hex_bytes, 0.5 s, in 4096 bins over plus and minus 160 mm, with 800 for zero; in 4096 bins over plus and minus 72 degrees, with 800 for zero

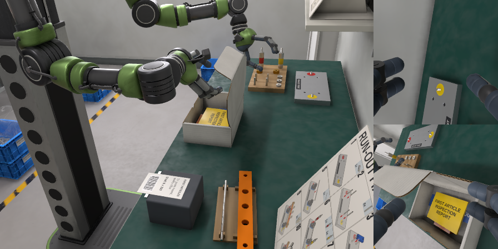R 41 351 837, 61 53 59, 18 63 -75, 65, tips 0 -41 146, 12 41 147, -12 40 147. L 267 433 1169, 60 50 -62, -57 81 9, 65, tips 0 42 145, 12 -41 147, -12 -40 147. Base. Camera 1417, -3 51 86, 100 7 0

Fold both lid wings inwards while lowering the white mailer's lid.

9E8A6D85B64C9134367C18008008008008008008008008007FC7FF7FF8008008007BA800800800800800800800800800800800800
